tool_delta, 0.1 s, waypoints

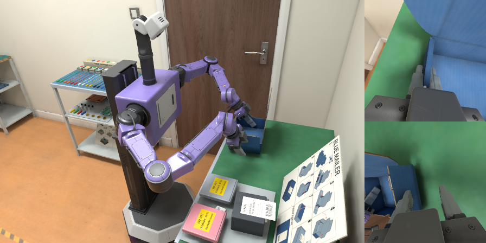R 221 769 934, 45 85 27, -30 43 -85, 56. L 331 829 1203, 63 74 -22, -34 0 -94, 13. Base. Camera 1641, -4 55 84, 100 7 0

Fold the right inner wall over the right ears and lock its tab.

R502439516481524491501 L499502503499500500493 B500500499
